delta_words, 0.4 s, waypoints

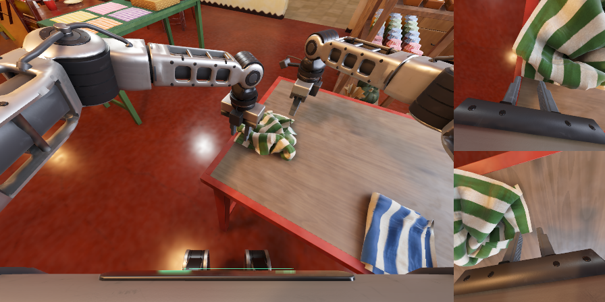R 242 399 472, 0 100 0, 52 0 85, 30. L 42 404 358, 0 100 0, 85 0 -52, 35. Base. Head 0 54. Camera 1254, 0 81 58, 100 0 0

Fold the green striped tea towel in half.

R left 6 down 33 near 2 L right 3 down 27 away 3 B500500500 E500499
